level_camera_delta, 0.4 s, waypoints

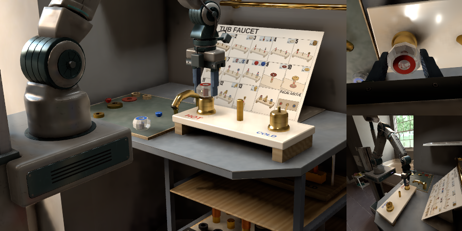R 81 368 1419, 0 100 0, 72 0 -70, 53. Base. Camera 496, -1 30 95, 100 4 0

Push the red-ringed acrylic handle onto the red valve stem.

R500518500501499500490 B500500500
